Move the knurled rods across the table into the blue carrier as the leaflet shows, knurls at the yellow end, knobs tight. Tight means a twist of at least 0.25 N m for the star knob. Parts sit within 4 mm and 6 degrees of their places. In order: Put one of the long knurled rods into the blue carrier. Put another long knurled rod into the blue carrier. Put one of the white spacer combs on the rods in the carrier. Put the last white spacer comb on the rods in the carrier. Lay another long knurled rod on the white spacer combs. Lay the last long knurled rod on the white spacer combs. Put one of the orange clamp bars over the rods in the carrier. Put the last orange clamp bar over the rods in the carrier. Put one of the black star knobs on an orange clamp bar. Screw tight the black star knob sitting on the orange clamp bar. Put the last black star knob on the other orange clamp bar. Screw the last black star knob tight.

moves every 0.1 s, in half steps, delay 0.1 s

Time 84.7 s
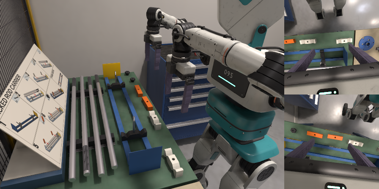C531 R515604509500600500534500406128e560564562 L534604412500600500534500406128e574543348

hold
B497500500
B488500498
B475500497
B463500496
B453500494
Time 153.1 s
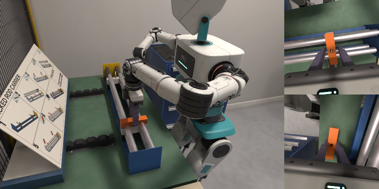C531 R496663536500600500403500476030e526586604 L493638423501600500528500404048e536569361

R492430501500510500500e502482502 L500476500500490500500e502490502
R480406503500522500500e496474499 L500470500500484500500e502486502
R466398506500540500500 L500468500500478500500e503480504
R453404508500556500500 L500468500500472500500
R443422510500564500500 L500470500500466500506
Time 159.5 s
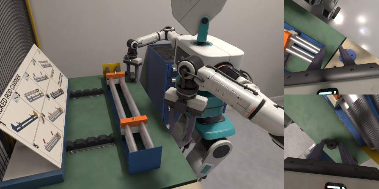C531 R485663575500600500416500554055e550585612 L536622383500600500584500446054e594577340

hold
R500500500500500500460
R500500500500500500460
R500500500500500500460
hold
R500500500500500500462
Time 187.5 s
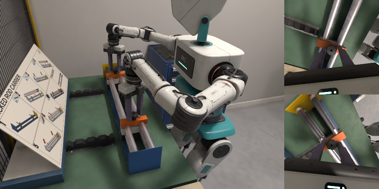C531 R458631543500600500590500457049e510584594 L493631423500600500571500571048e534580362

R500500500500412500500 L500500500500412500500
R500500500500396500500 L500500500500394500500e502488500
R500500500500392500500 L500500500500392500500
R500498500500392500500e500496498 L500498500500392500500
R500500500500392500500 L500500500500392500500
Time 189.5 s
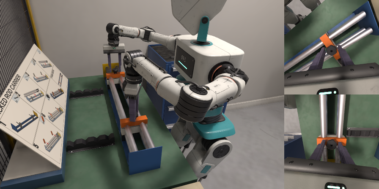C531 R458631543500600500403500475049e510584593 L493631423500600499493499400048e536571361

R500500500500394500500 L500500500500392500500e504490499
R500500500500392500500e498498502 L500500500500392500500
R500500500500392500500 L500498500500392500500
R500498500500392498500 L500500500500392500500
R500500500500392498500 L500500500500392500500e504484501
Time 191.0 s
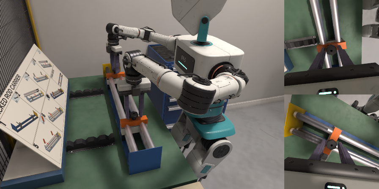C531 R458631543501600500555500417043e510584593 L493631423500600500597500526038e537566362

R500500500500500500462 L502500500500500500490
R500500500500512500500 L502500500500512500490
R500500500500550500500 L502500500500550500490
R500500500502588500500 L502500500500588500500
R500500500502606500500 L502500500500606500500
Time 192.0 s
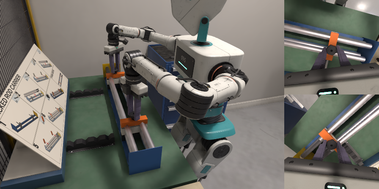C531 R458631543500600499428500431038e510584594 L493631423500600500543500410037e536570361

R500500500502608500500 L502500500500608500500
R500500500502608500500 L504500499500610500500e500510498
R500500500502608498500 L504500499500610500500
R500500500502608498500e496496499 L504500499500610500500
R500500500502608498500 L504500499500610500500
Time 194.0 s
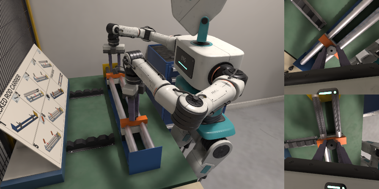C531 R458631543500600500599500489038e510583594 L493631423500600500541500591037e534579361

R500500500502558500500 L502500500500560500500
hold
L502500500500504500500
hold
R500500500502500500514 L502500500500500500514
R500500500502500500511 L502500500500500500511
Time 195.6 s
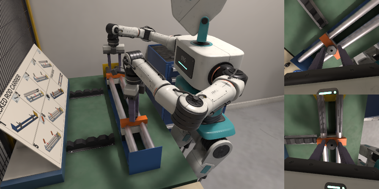C531 R458631543501600500598499520049e510583593 L493631423500600500512500599048e534579361

R500500500500392500500 L500500500500392500500
R498500500500392500500 L500500500500392500500
R500500500500392500500 L500500500500394500500e502488500
R500500502500392500500 L500500500500394500500
R500500502500392500500 L500498500500392500500
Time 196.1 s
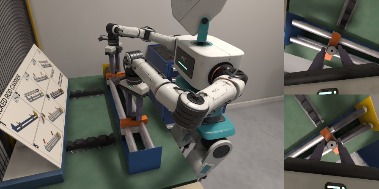C531 R458631543500600500523499597049e510584593 L493631423500600500415500553048e535577361

R500500500500394500500 L500500500500392500500
R500500500498394500500e502496502 L500500500500392500500e502488500
R500500500498392498500 L500500500500392500500
R500500500500392500500 L500500500500392500500
R500500498500392500500 L500500500500394500500
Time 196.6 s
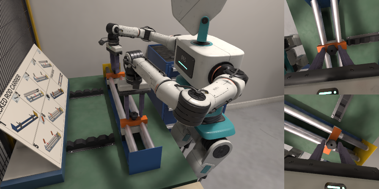C531 R458631543500600500429500570049e510584594 L493631423500600500411499455048e535575361

R500500500500392500500 L500500500500394500500e504484499
R500500500500392500500 L500500500502392500500
R500500500500392500500e500498498 L500498500502392500500
R500498500500394498500 L500498500500392500500
R500500500500394498500 L500500500500392500500
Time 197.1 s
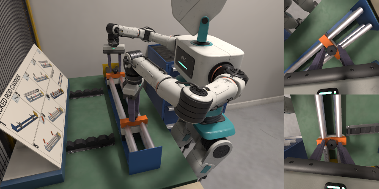C531 R458631543500600500403501475049e510584593 L493631423500600500493500400048e536571361

R500500500500392500500 L500500500500394500500
R500500500498392500500 L500500500500394500500e504488499
R500500500500392500500e500498502 L500500500502392500500
R500500500500392500500 L500500500502392500500
R500498500500392500500 L500500500500392500500
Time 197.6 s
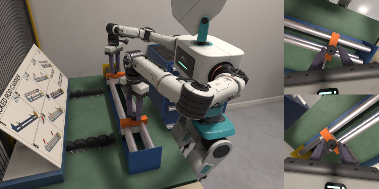C531 R458631543500600500462500408049e510584593 L493631423500600500575500434048e536569361

R500500500500394498500 L500500500500392500500
R500500502500394500500 L500498500500392500500e504484501
R500500500500402500500 L500500500500404500500
R500500500500442500500e500496502 L500500500500444500500
R500500500500482500500 L500500500500482500500
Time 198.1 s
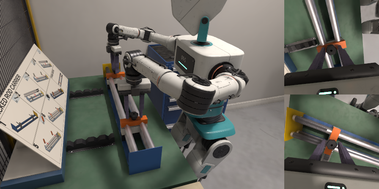C531 R458631543501600500554500416049e510584593 L493631423500600500597500524048e537566362

R500500500
R500500500500500500460 L500500500500500500460
R500500500500500500460 L500500500500500500460
R500500500500500500460 L500500500500500500460
hold
L502500500500502500490
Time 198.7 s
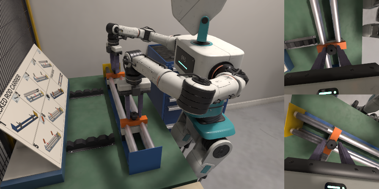C531 R458631543500600500555500417049e510584593 L493631423500600500597500526037e537566362

L502500500500500500490
L502500500500500500490
hold
R500500500500500500461
hold
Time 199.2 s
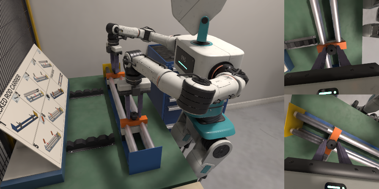C531 R458631543501600500555500417038e510584593 L493631423500600500597500525037e537566362

R500500500500510500500 L502500500500510500500
R500500500500550500500 L502500500500550500500
R500500500500590500500 L502500500500590500500
R500500500502606500500 L502500502500606500500
R500500500502608500500 L502500502500608500500e500510498
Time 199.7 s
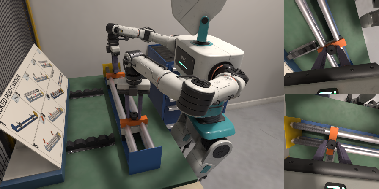C531 R458631543501600500512500401038e510584593 L493631423500600500598500480037e536568361

R500500500502608500500e500496502 L502500502500610500500
R500500500502608500500 L502500500500610500500
R500500500502608500500 L504500499500610498500
R500500500502608500500 L504500499500610498500
R500500500502606500500 L504500499500610500500e500508500
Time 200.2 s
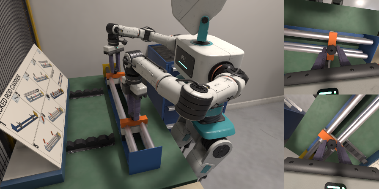C531 R458631543500600499421500439038e510584594 L493631423500600500533500406037e536571361

R500500500502606500500e498494498 L504500499500608500500e502500500
R500500500502608500500 L504500499500608498500
R500500500502608500500 L504500499500610498500
R500500500502608498500 L504500499498610500500
R500500500502608498500 L504500499498610500500
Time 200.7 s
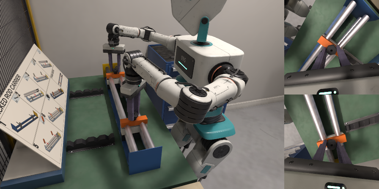C531 R458631543500600500407500536038e510584594 L493631423500600500437500423037e535574361

R500500500500608500500 L504500497498610500500
R500500500500608500500 L504500497498610500500e500502500
R500500500500608500500 L504500497498608500500
R500500500500608500500e502494498 L502500498498608500500
R500500500500608500500 L502500498498610500500
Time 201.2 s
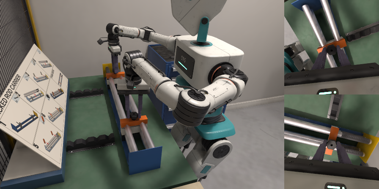C531 R458631543500600500483500598038e510584594 L493631423500600500401500514037e535576361

R500500500500608500500 L502500498500610500500
R500500500502608500500 L502500498500610502500
R500500500502608500500 L502500498500610502500e500506500
R500500500502608500500 L502500498500608502500
R500500500502608500500 L502500498500608502500
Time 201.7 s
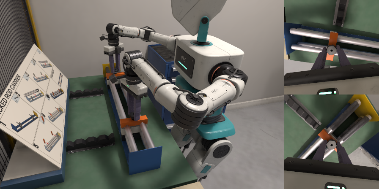C531 R458631543500600500568500573038e510584594 L493631423501600500452500588037e534578361

R500500500502608500500e500494500 L502500500500610500500e500504500
R500500500502608500500 L502500500500610500500
R500500500502608500500 L502500500500610500500
R500500500502596500500 L502500500500598500500
R500500500502556500500 L502500500500558500500
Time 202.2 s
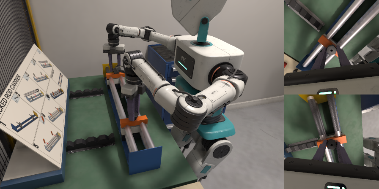C531 R458631543500600500598500479038e510583594 L493631423500600500551500586037e534580362

R500500500502520500500 L502500500500520500500
hold
hold
R500500500500498500515 L502500500500500500514
R500500500500498500511 L502500500500500500511
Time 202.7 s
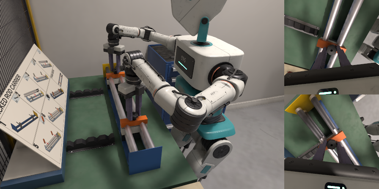C531 R458631543500600500589500455038e510583594 L493631423500600500571500570037e534581362

hold
hold
hold
hold
R500500500500490500500 L498500500500490500500
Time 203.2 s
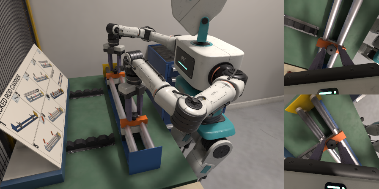C531 R458631543500600500589500455049e510583594 L494631423500600500571500570048e534581362

R500500500500450498500 L500500500500450500500e504488497
R500500500500412498500 L500500500500412500500
R500500500500396500500e502496502 L500500500500396500500
R500500500500392500500 L500500500500392500500
R500500500500392500500 L500500500500392500500
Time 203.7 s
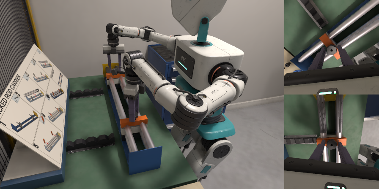C531 R458631543501600500595499530049e510583593 L493631423500600500502500600048e534578361

R500500500500392500500 L500500500500392500500
R500498500498392500500 L500500500500392500500
R500500500498392500500 L500500500500394500500e502490500
R500500502500392500500 L500498500500394500500
R500500502500392500500 L500498500500392500500
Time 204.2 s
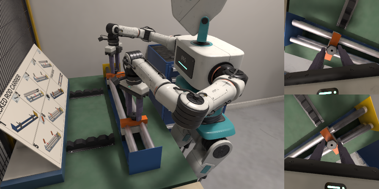C531 R458631543501600500533500594049e510584593 L493631423500600500422500562048e535577361

R500500500500394500500e504496501 L500500500500392500500
R500500500500394500500 L500500500500392500500
R500500500500392500500 L500500500500392500500e504484499
R500500500500392498500 L500500500500392500500
R500500500498392498500 L500498500500392500500
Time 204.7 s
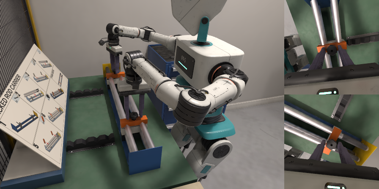C531 R458631543500600501436500577049e510584593 L493631423500600500407500464048e535575361

R500500500498392500500 L500500500500394500500
R500500500500392500500e502498500 L500500500500394500500
R500498500500392500500 L500500500500392500500
R500500500500392500500 L500500500500392500500
R502502500500392500500 L500500500500392500500e502486502
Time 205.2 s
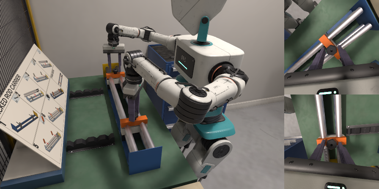C531 R458631543500600500403500475049e510584593 L493631423500600500492500400048e536572361

R500500500500392500500 L500500500502392500500
R500498500500394498500e498496500 L500500500502392500500
R500498498500394498500 L500500500500392500500
R500500500500392500500 L500498500500394500500
R500502502500392500500 L500500500500394500500e504486501
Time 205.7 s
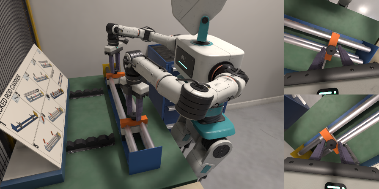C531 R458631543501600500462500408049e510584593 L493631423500600500575500434048e536569361

R500500500500392500500e498500500 L500500500500392500500
R500498498500392500500 L500498500500392500500
R500498500500402500500 L500500500500402500500
R500500500500442500500 L500500500500442500500
hold
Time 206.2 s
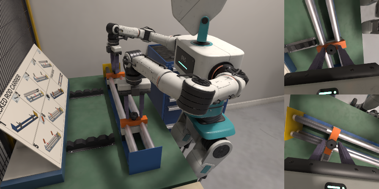C531 R458631543500600500555500416049e510584593 L493631423500600499597500525048e537566362

hold
R500500500500500500460 L500500500500500500460
R500500500500500500460 L500502500500500500460
R500500500500500500460 L500502500500500500460
hold
R500500500500500500462 L502500500500500500462
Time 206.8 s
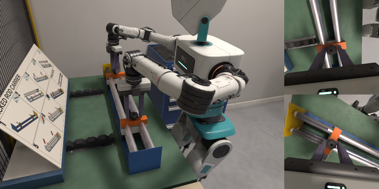C531 R458631543500600500556500417039e510584593 L493631423500600499597500526038e537566362

hold
R500500500500510500500 L502500500500512500500
R500500500500548500500 L502500500500552500500
R500502500500586500500 L502500500500590500500
R500502500500602500500e500494502 L502500500500606500500e500508498
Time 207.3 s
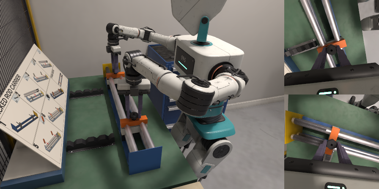C531 R458631543500600500524500403038e510585593 L493631423500600499599500490037e536568361

R500502500500604500500 L502500502500608500500
R500502500500604500500 L502500502500608500500
R500502500500604500500 L502500500500610500500
R500502500500604500500 L504500499500610500500e502506498
R500502500500604500500 L504500499500610498500
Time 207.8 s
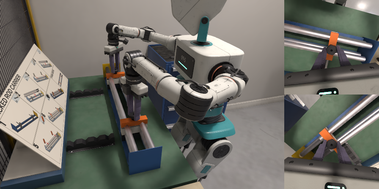C531 R458631543500600500432500427038e510584593 L493631423499600500543500410037e536570361

R500502500502604500500 L504500499500610498500
R500502500502604500500 L504500499500610498500
R500502500502604500500e500494500 L504500499500610498500e498506500
R500502500502604500500 L504500499500610498500
R500502500502604500500 L504500499500610500500
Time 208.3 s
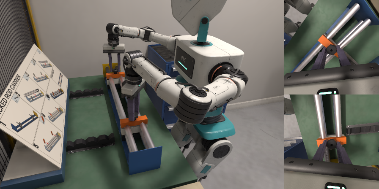C531 R458631543500600500400500507038e510584594 L493631423500600500453500412037e536573361

R500502500502604500500 L504500499500610500500
R500502500502604500500 L504500497498610500500
R500502500502604500500 L504500497498610500500e500502500
R500502500502606500500 L502500498498610500500
R500502500502606500500e502494498 L502500498498606500500
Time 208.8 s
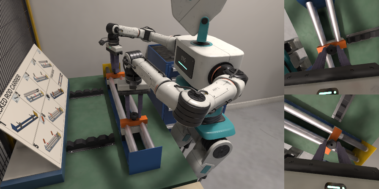C531 R458631543500600500460500592038e510584593 L493631423500600501400500504037e535576361

R500502500502604500500 L502500498498592500500
R500502500502600500500 L502500498498576500500
R500502500502588500500 L502500498500570500500
R500502500502574500500 L502500498500568500500
R500502500502568500500 L502500498500568500500
